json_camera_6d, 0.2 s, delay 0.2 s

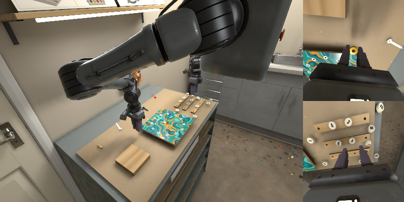R 306 -67 1084, 7 85 52, 60 -45 66, 36. L -78 148 838, 7 85 52, -73 -32 61, 25. Base. Camera 633, -7 -85 -52
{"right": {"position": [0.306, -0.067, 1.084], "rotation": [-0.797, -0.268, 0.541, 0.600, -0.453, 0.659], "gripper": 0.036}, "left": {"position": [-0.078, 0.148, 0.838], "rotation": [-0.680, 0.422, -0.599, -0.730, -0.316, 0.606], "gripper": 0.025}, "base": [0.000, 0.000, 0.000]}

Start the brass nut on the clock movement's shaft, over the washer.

{"right": {"position": [0.306, -0.067, 1.084], "rotation": [-0.797, -0.268, 0.541, 0.600, -0.453, 0.659], "gripper": 0.036}, "left": {"position": [0.002, 0.114, 0.850], "rotation": [-0.130, 0.533, -0.836, -0.989, -0.011, 0.147], "gripper": 0.000}, "base": [0.000, 0.000, 0.000]}
